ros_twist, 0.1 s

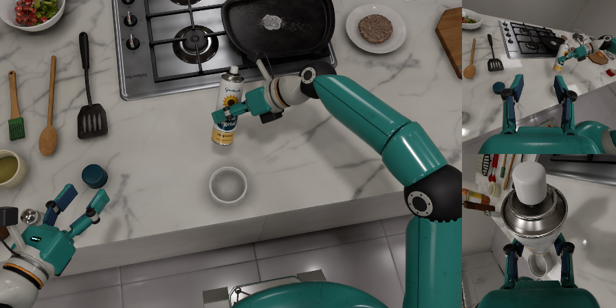R 600 83 139, 16 72 -67, 43 -66 -62, 51. L 417 358 285, 79 -47 -38, -38 -88 30, 57. Camera 200 142 954, 35 -6 -94, -17 -98 0

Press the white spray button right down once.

right_twist: {linear: {x: -0.023, y: -0.004, z: 0.014}, angular: {x: -0.01, y: -0.50, z: 0.49}}
right_gripper: {position: 0.041}
left_twist: {linear: {x: 0.083, y: -0.141, z: 0.011}, angular: {x: 0.27, y: -0.08, z: -0.48}}
left_gripper: {position: 0.021}
